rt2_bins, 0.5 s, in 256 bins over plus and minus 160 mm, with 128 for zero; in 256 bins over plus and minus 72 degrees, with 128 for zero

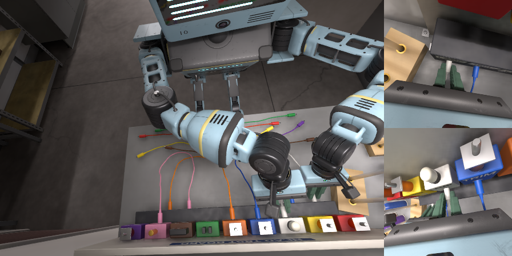R 681 116 165, 51 25 -82, 1 -96 -28, 12. L 648 256 47, 49 1 -87, -1 -100 -2, 12. Base. Camera 675 -50 734, -41 -10 -91, 5 99 -14

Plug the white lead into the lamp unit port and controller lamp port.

0 128 129 128 127 128 128 196 128 128 128 128 128 128 196 127 128 128
